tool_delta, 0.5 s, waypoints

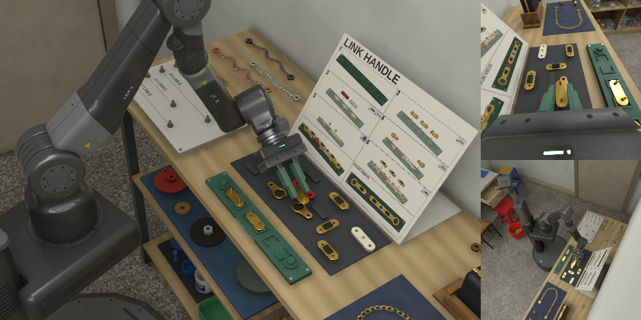R 138 1077 1021, 44 58 -69, -84 0 -54, 22. Base. Camera 1972, 0 69 72, 100 0 0

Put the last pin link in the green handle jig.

R538598557500500500478 B500500500
